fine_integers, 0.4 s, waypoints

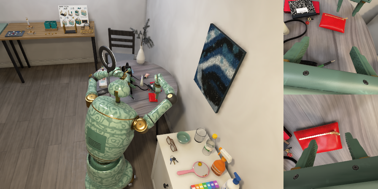R 650 -142 76, 0 1 -100, -84 -55 -1, 60. L 570 66 177, 44 -62 -66, -82 -57 -1, 88. Base. Camera -612 -643 1306, 65 34 -68, 51 -86 5
64987,-14157,7591,-27557,14939,4,6006,56960,6581,17676,22679,-11840,10394,8767,0,0,0

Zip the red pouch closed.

64983,-14156,7593,-27550,14936,12,6006,62752,-3125,8750,22424,-12163,10312,8767,6,-3,0
